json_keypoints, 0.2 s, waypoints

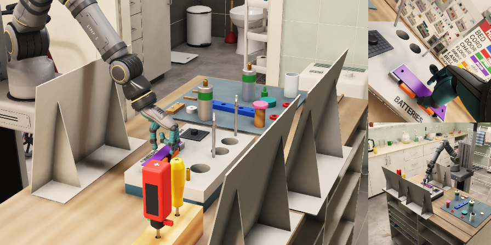R 520 -58 91, -9 0 -100, 100 0 -9, 22, tips 13 15 105, 13 63 105, 5 37 60. Base. Camera 1145 -1138 689, -43 81 -39, 89 46 -1
{"arm": {"points": [530.1, -58.3, 211.0, 498.8, -57.9, 93.3, 540.5, -57.8, 89.6], "thumb": [12.8, 15.1, 104.8], "index": [12.6, 62.6, 105.0], "middle": [5.5, 36.6, 60.3]}, "base": [0.0, 0.0, 0.000]}

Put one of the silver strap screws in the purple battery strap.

{"arm": {"points": [530.4, -59.1, 224.3, 499.0, -58.6, 106.6, 540.7, -58.6, 103.0], "thumb": [12.7, 15.3, 104.9], "index": [12.4, 62.8, 105.1], "middle": [5.5, 36.6, 62.0]}, "base": [0.0, -0.2, 0.000]}
